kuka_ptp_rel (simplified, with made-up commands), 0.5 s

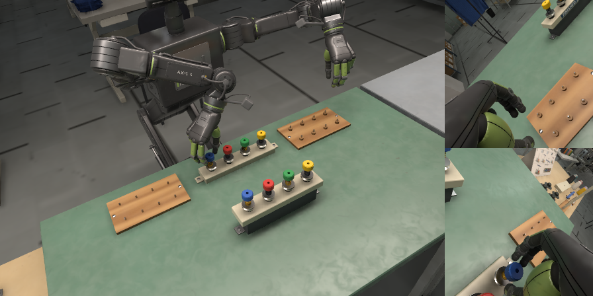R joints 129 19 -125 100 102 -96 140, 466 -165 79, -2 0 -100, 27 -96 0, 34, tips 15 22 124, 24 72 126, 6 71 125, -10 41 59, -22 40 54. L joints 101 68 -75 103 91 -78 15, 489 312 150, 0 0 -100, -93 36 0, 37, tips 16 -21 124, 23 -73 126, 6 -73 125, -10 -40 66, -21 -39 59. Torso joints 275. Base. Camera 1113 -468 743, -65 35 -67, 55 83 -10

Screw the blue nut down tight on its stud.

R: PTP_REL {A1 1.10, A2 21.17, A3 3.30, A4 17.68, A5 -22.16, A6 24.58, A7 -48.37}
R: GRIP(34.7)
R: SET_index({index_x 0.0, index_y -1.1, index_z 0.0})
R: SET_middle({middle_x 1.0, middle_y -0.6, middle_z 0.0})
R: SET_ring({ring_x 0.1, ring_y 0.0, ring_z 3.1})
R: SET_little({little_x 1.0, little_y -1.1, little_z 3.3})
L: PTP_REL {A1 -0.08, A2 0.04, A3 -0.02, A4 -0.13, A5 0.04, A6 0.09, A7 -0.16}
L: GRIP(36.8)
